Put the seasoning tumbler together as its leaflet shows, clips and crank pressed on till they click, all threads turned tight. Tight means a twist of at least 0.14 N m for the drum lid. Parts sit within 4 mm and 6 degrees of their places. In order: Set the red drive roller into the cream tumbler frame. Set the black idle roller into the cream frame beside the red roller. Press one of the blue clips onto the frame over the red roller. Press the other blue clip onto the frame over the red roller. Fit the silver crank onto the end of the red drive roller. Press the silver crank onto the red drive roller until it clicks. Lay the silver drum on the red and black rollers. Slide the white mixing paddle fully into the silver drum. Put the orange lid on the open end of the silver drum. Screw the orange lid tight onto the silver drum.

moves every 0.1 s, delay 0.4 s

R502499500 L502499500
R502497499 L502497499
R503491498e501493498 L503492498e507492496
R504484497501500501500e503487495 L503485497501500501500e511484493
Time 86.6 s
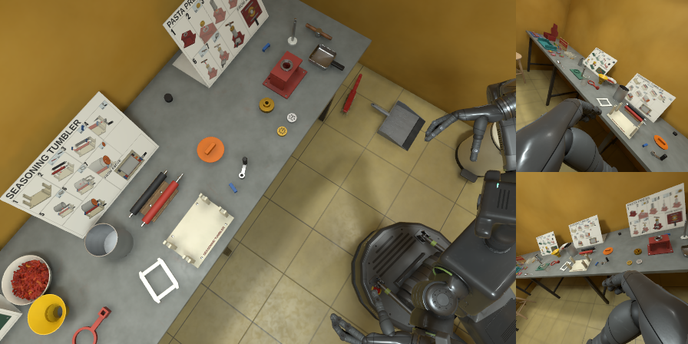C572 R626714341463553424417517553096t515488623i521606624m504606625r487607622l472604602e697749398 L560727241456549575587501550096t515512623i521394624m504394625r487393622l472396602e606763165

R505478497e506480493 L504478497e513475490
R504475497e508477492 L504474497e511469490
R502471499e507474491 L502471499e509464491
R501470500e505473491 L501471500e507464492
R501473500500500500500e505475492 L501473501e505467493
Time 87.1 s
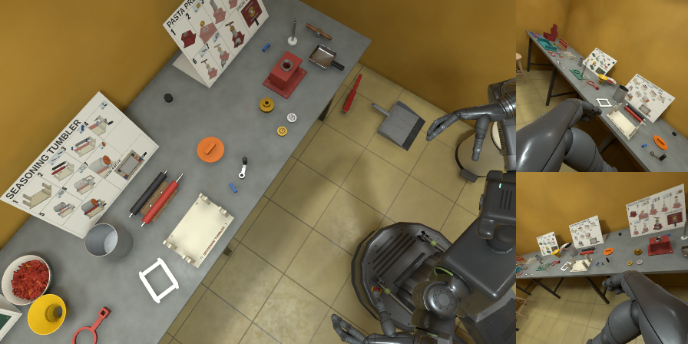C572 R626711340463553424417517553096t515488623i521606624m504606625r487607622l472604602e697746397 L560724241456549576587501550096t515512623i521394624m504394625r487393622l472396602e608760164

R501480500e506480493 L501478501e504473493
R501482501e507482494 L501481501e503475493
R501480501e507480493 L501479500e504473493
R501478501e507478493 L501478500e503472493
